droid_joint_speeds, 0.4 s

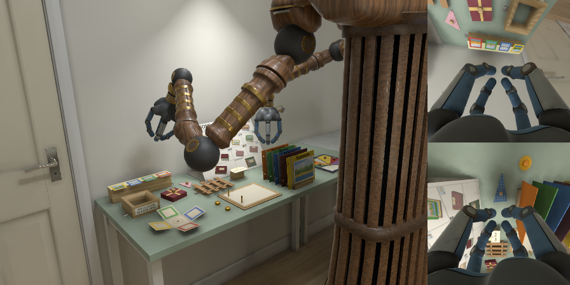R joints 29 87 -112 105 80 -70 -64, 610 -57 170, 0 -1 -100, -79 61 0, 24, tips 0 -21 179, 22 0 179, 0 22 179, -22 0 179. L joints 91 46 -79 127 31 -100 -12, 601 541 300, 46 26 -85, -83 46 -31, 24, tips 0 22 179, 22 0 179, 0 -22 179, -21 0 179. Torso joints 468. Camera -760 1005 646, 85 -46 -27, -49 -87 -5

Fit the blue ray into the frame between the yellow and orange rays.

[0.01, -0.11, -0.06, -0.10, -0.05, 0.05, -0.08, 0.88, 0.000, 0.000, 0.000, 0.000, 0.000, 0.000, 0.000, 0.000, 0.000, 0.000, 0.000, 0.000, 0.00, 0.00, 0.00, 0.00, 0.00, 0.00, 0.00, 0.88, 0.000, 0.000, 0.000, 0.000, 0.000, 0.000, 0.000, 0.000, 0.000, 0.000, 0.000, 0.000, 0.000]
